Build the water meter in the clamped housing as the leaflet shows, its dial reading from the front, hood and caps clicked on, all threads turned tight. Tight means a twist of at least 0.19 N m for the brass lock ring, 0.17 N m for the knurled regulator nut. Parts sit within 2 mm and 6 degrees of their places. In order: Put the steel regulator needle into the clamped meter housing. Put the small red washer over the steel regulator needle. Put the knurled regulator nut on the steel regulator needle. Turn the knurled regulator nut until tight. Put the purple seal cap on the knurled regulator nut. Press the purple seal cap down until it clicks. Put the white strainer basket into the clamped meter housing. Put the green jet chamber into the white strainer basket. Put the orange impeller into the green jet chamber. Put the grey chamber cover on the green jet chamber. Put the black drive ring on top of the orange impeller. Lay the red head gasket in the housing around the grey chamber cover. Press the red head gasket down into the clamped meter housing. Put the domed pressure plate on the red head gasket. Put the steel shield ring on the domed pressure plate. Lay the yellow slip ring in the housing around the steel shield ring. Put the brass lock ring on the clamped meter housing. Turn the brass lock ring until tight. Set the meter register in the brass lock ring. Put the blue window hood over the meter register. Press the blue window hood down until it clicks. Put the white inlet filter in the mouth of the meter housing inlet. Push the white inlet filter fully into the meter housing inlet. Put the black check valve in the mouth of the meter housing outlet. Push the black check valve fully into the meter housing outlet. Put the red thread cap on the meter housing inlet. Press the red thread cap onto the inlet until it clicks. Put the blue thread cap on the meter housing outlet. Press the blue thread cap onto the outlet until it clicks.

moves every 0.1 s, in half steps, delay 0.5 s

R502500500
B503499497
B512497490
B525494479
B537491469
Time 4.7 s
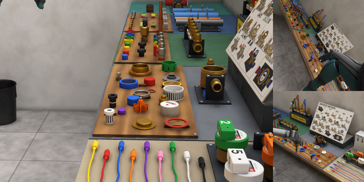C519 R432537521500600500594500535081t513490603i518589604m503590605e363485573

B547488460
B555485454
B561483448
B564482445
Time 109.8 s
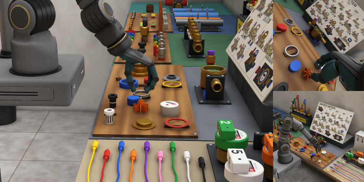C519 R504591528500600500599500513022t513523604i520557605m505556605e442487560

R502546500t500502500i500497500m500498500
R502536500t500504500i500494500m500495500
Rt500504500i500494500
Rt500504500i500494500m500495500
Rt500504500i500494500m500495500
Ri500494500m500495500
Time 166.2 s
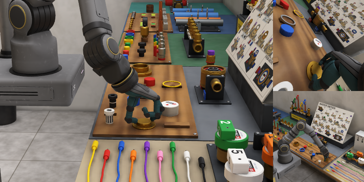C519 R507605503500600500595500530020t514516590i514560591m505537561e462501542

R595450609
R598456613t500506498m500500498
R600460615
R600462615
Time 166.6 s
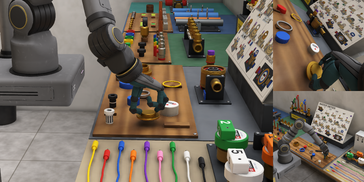C519 R510599508500600500595500530020t514516591i514560592m505537557e461498545

R600462617m500501498e513498551
R600462617
R600462617
R600466617
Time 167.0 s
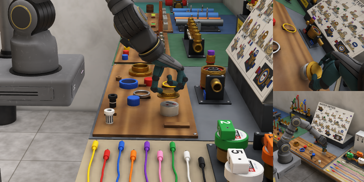C519 R524592524500600500595500530020t514516591i514559592m505537555e458494554

R598474613
R585494598
R568516580
R544520550
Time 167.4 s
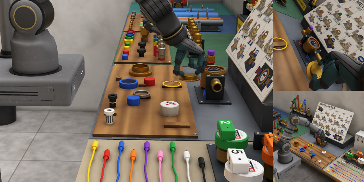C519 R539586541500600500595500530020t514516591i514560592m505538553e460493561

R523516527
hold
hold
hold
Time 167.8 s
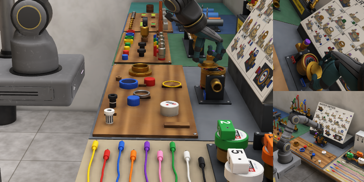C519 R554583558500600500595500530020t514516591i514560592m505538553e465496568

hold
hold
hold
hold
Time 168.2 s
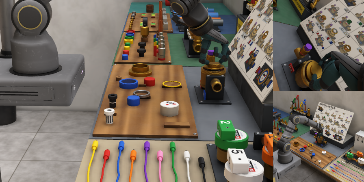C519 R558585563500600500595500530020t514516591i514560592m505538553e469499570

R498498498
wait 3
Rt499506498
R500500498504500502500
R500502498508500504500
R500506498508500504500
R500510498
R500512500t500503499i501496499
R500510500t500501500i500499500
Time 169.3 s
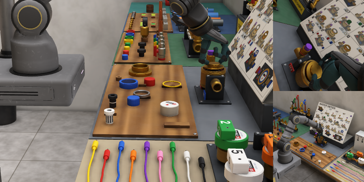C519 R557585563500600500595500530020t514516591i514560592m505538553e468498570

R500508498t500499500i500501500
Rt500498500i500502500
Rt500497500i500503500
Rt499496500i499503500
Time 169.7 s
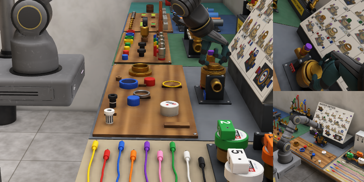C519 R557586563498600504595501530020t513516591i514560592m505538553e470499569

Rt500497499i499505499m500499503
Rt500499499m500499506
Ri500502499m500499507
Rt500501500m500500505
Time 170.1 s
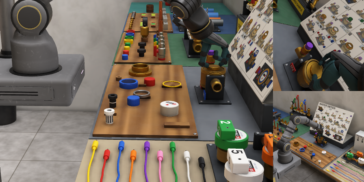C519 R557588563498600504595501530021t513515592i514560592m505538553e470500569

Rm500500504
hold
hold
R486480497t500496501i499505502
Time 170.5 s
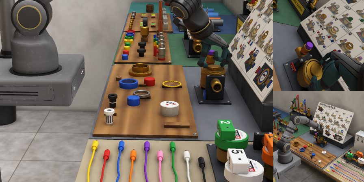C519 R557588563498600504595501530027t513512591i513565592m505537555e470500569

R466464492500498500500t500493504i499507504
R431466487498494498500
R397484479496488498500i500503502
R371506476494486498500
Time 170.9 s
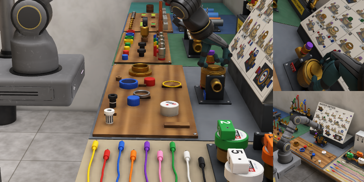C519 R557588563498600504595501530026t513513591i513566591m505536562e470500569

R359522473494486498500
R355530473496488498500
R355536473498488500500
R355542471498486500500
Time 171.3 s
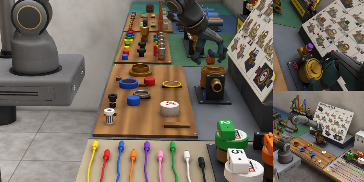C519 R552584562499600503595500532036t513506594i512572595m505536562e466497569

R361550473500486502500
R385558476500488502500
R413562484500492502500
R448548489
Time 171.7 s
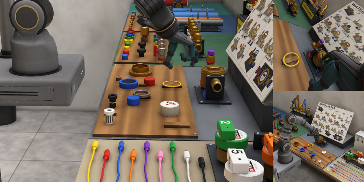C519 R531586557501600500592499538037t513506595i512573595m505536562e453490565

R472530495
R490514498500498500500
hold
hold
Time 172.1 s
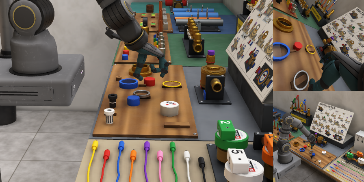C519 R511594553501600500590499544037t513506595i512573595m505536562e445487564

hold
hold
hold
hold
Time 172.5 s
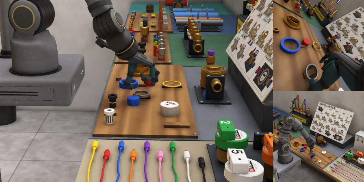C519 R506599552500600500589500546037t513506595i512573595m505536562e446488562

hold
R502500500
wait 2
R500512500500500502500
R500526500
R500536500
R500538500t500502498i500497497
R500530500t500505496i500495496
R500520500
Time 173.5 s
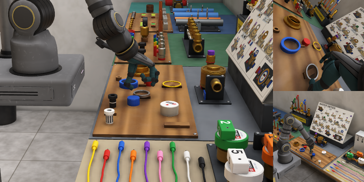C519 R506599553500600500589500546037t513506595i512573595m505536562e447488562

Rt500504498i500496499
Rt501504499i501496500
Rt500502500i500499500
Rt500504499i500498499
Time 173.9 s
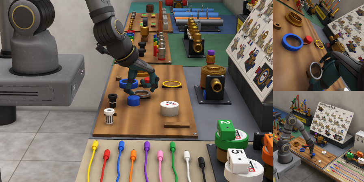C519 R506604553499600500589500546034t513507594i512571594m505536562e451490561

Rt500506499i500495498m500500498
Rm500500497
R502496500i501495499
R508480500500498500500m500500497
R518458503500492500500
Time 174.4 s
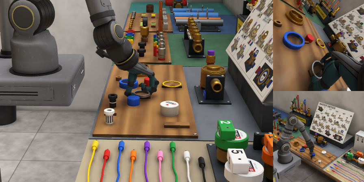C519 R506606553500600500589500546028t513511591i513567592m505536562e454491560

R544442508500484500500t501505499m500500497
R571434514500476500500
R597438519500472500500
R613442520500468500500m500500498e543516512
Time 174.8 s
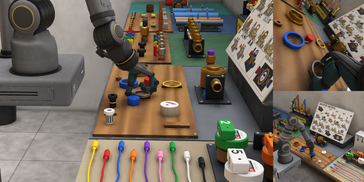C519 R506606553500600500589500546027t512512591i513567591m505536559e454491560

R621448522500468500500
R623452522500468500500
R625454524500470500500m500501498
R625458524500470498500
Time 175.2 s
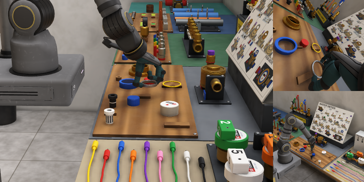C519 R513598554500600500584500554027t513513591i513567591m505536556e450489562

R623462524500466498500
R619472524500464498500
R601492521500468498500
R579512516500476498500
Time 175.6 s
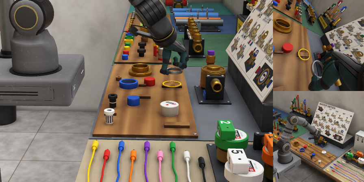C519 R531590558499600500574501567027t513513591i513567591m505536554e458492563

R550518508502484498500
hold
hold
hold
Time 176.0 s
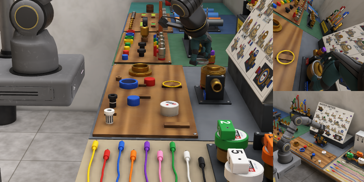C519 R549584561500600500561501579027t513513591i513567591m505537553e470500564

hold
hold
hold
R500502500
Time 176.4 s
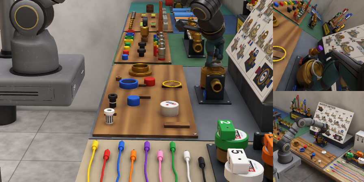C519 R557586563500600500554500584027t513513591i513567591m505537553e478508563

R498506498
R498510498
R498512496t500503500i500497500
R498510498t500501500i500499500
Rt500499500i500501500
Rt499499500i500501500
Rt499498500i500502500
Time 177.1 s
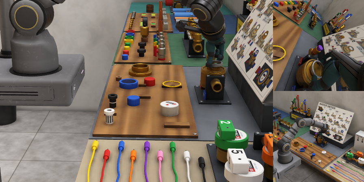C519 R557587563500600500554499584027t513513591i513567591m505537553e478508562

Rt500497501i500502502
Ri500502502
Rt501497502i500501501
hold
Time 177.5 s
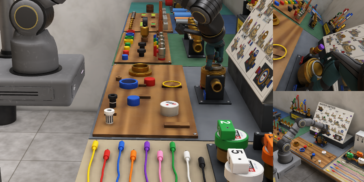C519 R557589563500600500554499584028t513512591i513568592m505537553e479509562

Ri500501500
Ri500501500
hold
Ri500501500
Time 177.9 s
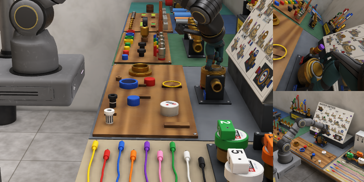C519 R557588563500600500554499584032t513510591i513570593m505537553e479509562

R500502498
R500496498t500498500
R500492498
hold
R500492498m500500502
Rm500500505
Rm500498506
Rm500499506
Rm500500505
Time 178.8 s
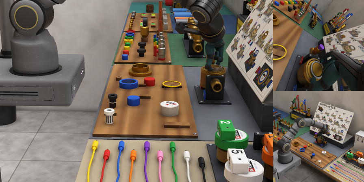C519 R557588563500600500554500584034t513508592i513571593m505537553e479508562

hold
hold
hold
R500494500502500502500
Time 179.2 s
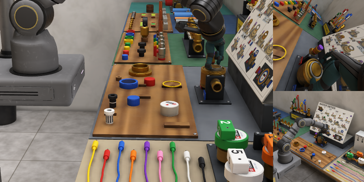C519 R557587563500600500554499584035t513507592i513572593m505537557e478508562

R500492500504500502500
R500494500
R500498498
hold
hold
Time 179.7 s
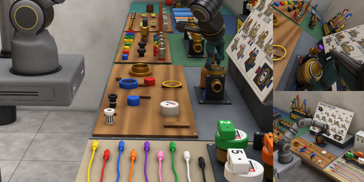C519 R557587563500600500554499584035t513507592i513572593m505537562e478508562

hold
hold
hold
R498476500500496500500t500505498i500495498
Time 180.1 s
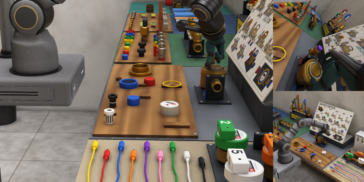C519 R557586563499600502554499584035t513507592i513572593m505537562e479508562

R494454504500488500500t501511498i501490498
R479440517498476500500t501512499i501488499
R460448530498466498500t501511499i501489500
R440480547498460498500t501508500i500495500e473470523
R425520558498458498500i501495500e473472525
R417552566498458500500t500503500i500496500
R414572568498460500500t499495500i500497500
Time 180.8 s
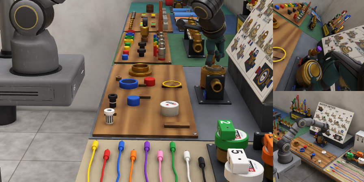C519 R557584563499600502552499585027t513512591i513567592m505537562e478508562

R415582566500460500500t500498499i501495499m500500498
R419584562500460500500t500501500i500499500m500500501
R431580553500468502500t501504500m500500501
R446570541500476502500t500500499i499500500
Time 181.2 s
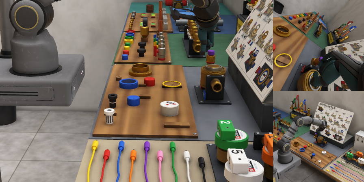C519 R550579569500600501535499594011t514523591i514557591m505537562e474503564

R467548524t500502499i500497499m500500499
R481528513t500499500i500499500m499500500
Rt500502499i500498499m500500499
Rt500501501i500502501m500500501
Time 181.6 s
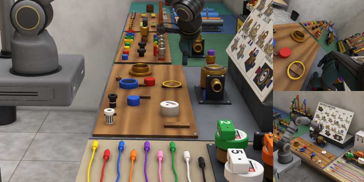C519 R537591579501600500515500599010t514522590i515552591m505537561e472501567

R500500500
Rt500500501
hold
hold
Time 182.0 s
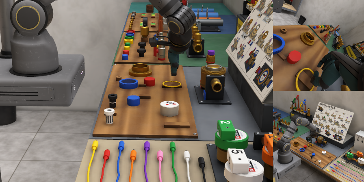C519 R530600584500600500505500600007t514524590i515551591m505536562e473502568

R500508498
R500520498
R500528498
R500530500t500503500i500497500
R500522500t500505500i500495500
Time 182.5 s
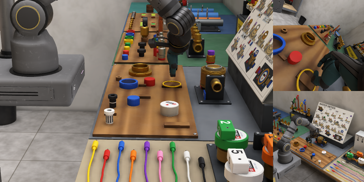C519 R530600584500600500504500600007t514525591i515553592m505536563e473503568

R500516500i500494500
Rt500503500i500494500
Rt500502500i501494500
Rt500503500i501495499
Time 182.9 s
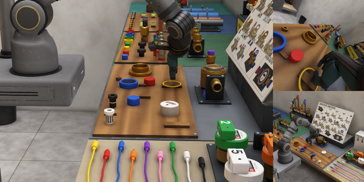C519 R530603584500600500504500600007t514525591i515553592m505536563e474504567

Rt500503500
Rt500500499i500499499
Rt501502498i501497498m500500498
R500494498m500500497
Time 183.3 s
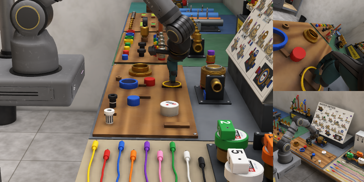C519 R530606584500600500504500600000t514530591i515547592m505536562e476505567

R504474498500504500500t500503498
R508448494500510500500m500500497
R527422485500518500500
R547404476500526500500m500500497
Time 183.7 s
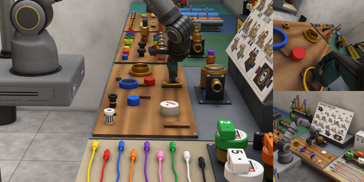C519 R530606584500600500504500600000t514531591i516544592m505536562e476505567

R570398465500530500500
R586402458500534500500
R596410453500534500500
R603420449500536500500
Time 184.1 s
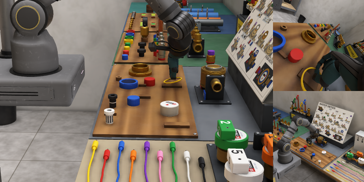C519 R530602584500600500507500600000t515531590i517543592m505537559e475504567

R605444447500540500500e536534494
R601472451500542500500e542542494
R578516462500540498500e538540498
R553548475500536498500
